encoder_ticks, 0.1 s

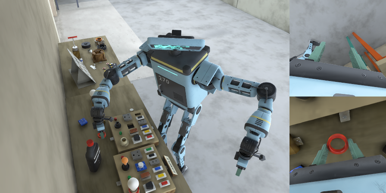R joints 90 21 -90 56 -100 77 62, 600 -192 46, 0 0 -100, 44 90 0, 56. L joints 66 106 -80 100 96 -60 96, 249 646 107, 0 1 -100, 97 24 0, 68. Torso joints 479. Base. Camera 1151 802 1258, -55 -55 -63, -70 72 -2
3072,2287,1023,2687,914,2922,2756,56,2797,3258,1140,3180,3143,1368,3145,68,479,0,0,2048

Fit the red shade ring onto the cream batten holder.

3103,2273,1028,2748,918,2964,2827,46,2796,3257,1140,3180,3143,1368,3145,68,479,0,0,2048
